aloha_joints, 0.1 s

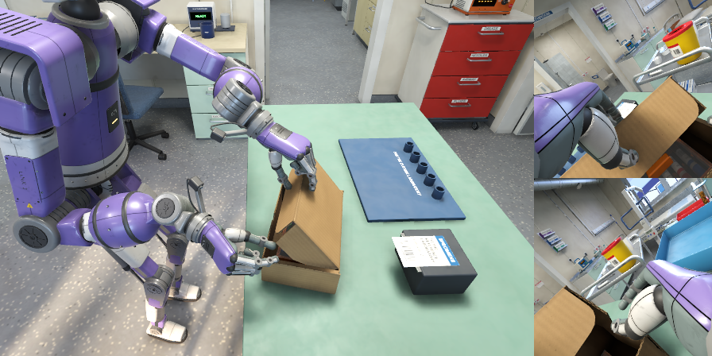R joints 6 15 -3 120 -39 -42 131, 498 -279 115, 93 25 -27, 27 -96 3, 8, tips 15 31 125, 15 64 126, 6 44 73, -10 40 66. L joints 80 6 -71 97 12 -76 59, 539 -146 181, 33 -12 -94, -88 33 -35, 26, tips 15 -19 124, 15 -75 125, 7 -43 74, -10 -40 66. Torso joints 481. Base. Camera 550 -648 626, -12 75 -65, 99 16 0
[1.401, 0.108, -1.242, 1.693, 0.218, -1.330, 1.035, 0.27, 0.015, -0.019, 0.124, 0.015, -0.075, 0.125, 0.007, -0.043, 0.074, -0.010, -0.040, 0.066, 0.102, 0.267, -0.047, 2.099, -0.673, -0.730, 2.290, 0.08, 0.015, 0.031, 0.125, 0.015, 0.064, 0.126, 0.006, 0.044, 0.073, -0.010, 0.040, 0.066, 0.481, 0.000, 0.000, 0.000]

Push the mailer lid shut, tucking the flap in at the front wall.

[1.376, 0.132, -1.306, 1.737, 0.100, -1.311, 1.098, 0.11, 0.015, -0.023, 0.124, 0.016, -0.070, 0.125, 0.006, -0.044, 0.074, -0.010, -0.040, 0.065, 0.003, 0.525, 0.004, 2.158, -0.531, -0.696, 2.227, 0.13, 0.015, 0.027, 0.125, 0.015, 0.066, 0.126, 0.006, 0.043, 0.074, -0.010, 0.040, 0.066, 0.481, 0.000, 0.000, 0.000]
